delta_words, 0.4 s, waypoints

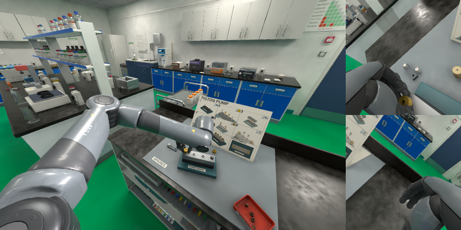R 555 362 146, -1 100 0, 59 0 80, 56, tips 17 11 124, 27 83 125, 6 83 124, -16 83 121. L 69 477 429, 8 99 -7, 75 -11 -66, 14, tips 17 -29 123, 25 -61 124, 6 -59 124, -13 -41 62. Base. Camera 584, 0 52 85, 100 0 0

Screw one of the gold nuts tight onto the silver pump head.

R right 0 close 1t500500500i500500500m500500500r500500500 L right 3 up 1 cw 47 close 14t505460480i498521491m500520489r500499495 B500500500
